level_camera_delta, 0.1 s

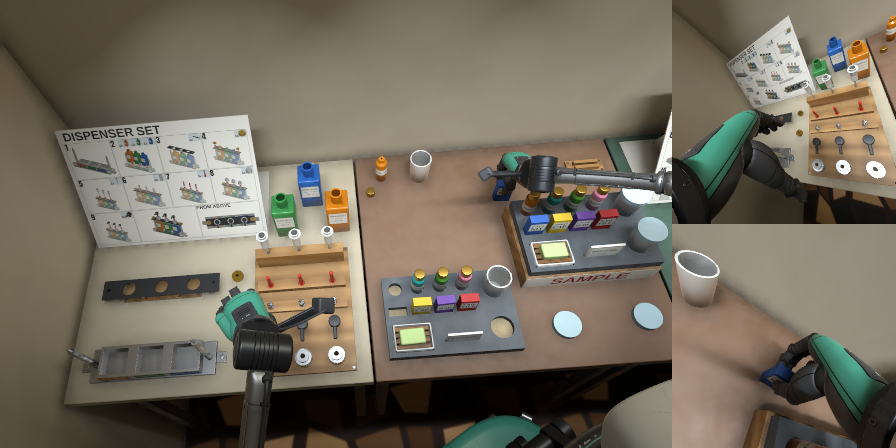R 345 1003 669, 0 100 0, 4 0 100, 17, tips 16 31 125, 23 63 126, 6 63 126, -10 40 66, -22 39 60. L -174 815 271, -1 100 0, 53 1 -85, 96, tips 15 12 123, 21 -106 124, 4 -106 125, -13 -107 122, -28 -104 102. Base. Camera 1056, -5 87 50, 100 6 0

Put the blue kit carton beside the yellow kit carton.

R500500500500500500484t500504498i500496499m500497499r500500499l501500500 L500500500
